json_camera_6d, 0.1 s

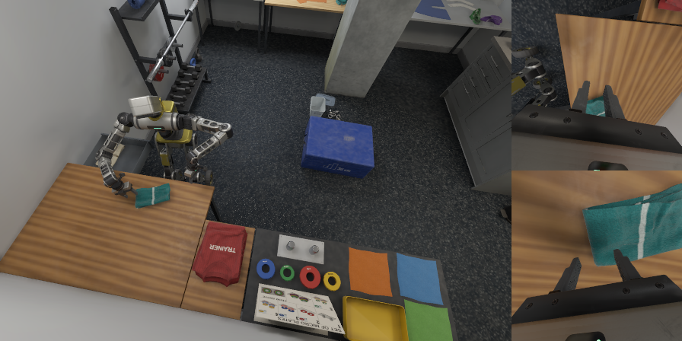R -867 169 1538, 13 53 84, 95 -30 3, 61. L -429 65 1496, -19 68 71, -31 64 -70, 26. Base. Camera 2361, 2 -48 -87
{"right": {"position": [-0.867, 0.169, 1.538], "rotation": [-0.268, -0.797, 0.541, 0.954, -0.298, 0.034], "gripper": 0.061}, "left": {"position": [-0.429, 0.065, 1.496], "rotation": [0.931, 0.354, -0.091, -0.312, 0.639, -0.703], "gripper": 0.026}, "base": [0.000, 0.000, 0.000]}

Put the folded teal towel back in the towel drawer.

{"right": {"position": [-0.867, 0.170, 1.543], "rotation": [-0.250, -0.844, 0.474, 0.962, -0.273, 0.021], "gripper": 0.061}, "left": {"position": [-0.429, 0.065, 1.496], "rotation": [0.931, 0.354, -0.091, -0.312, 0.639, -0.703], "gripper": 0.026}, "base": [0.000, 0.000, 0.000]}
